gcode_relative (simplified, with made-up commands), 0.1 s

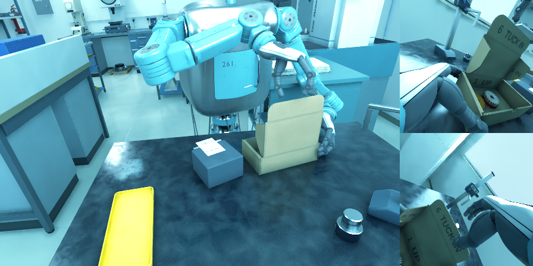R 527 -27 252, 34 -1 -94, 87 39 31, 58, tips 15 10 124, 21 84 125, 4 83 125. L 476 84 41, -2 -91 -40, -100 3 0, 96, tips 15 23 118, 21 -117 118, 4 -114 120. Base. Camera 1023 -439 477, -84 25 -48, 32 94 -8

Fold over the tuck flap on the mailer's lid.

T1 G91 G1 X0.2 Y0.1 Z-6.0 A0.0 B0.0 C0.0 S49.9
T1 M100 (thumb) 0.0 2.0 0.0
T1 M100 (index) 0.0 -2.0 0.0
T1 M100 (middle) 0.0 -2.0 0.0
T2 M100 (thumb) 0.0 -6.0 2.0
T2 M100 (index) 0.7 4.8 1.4
T2 M100 (middle) 0.0 3.0 0.0
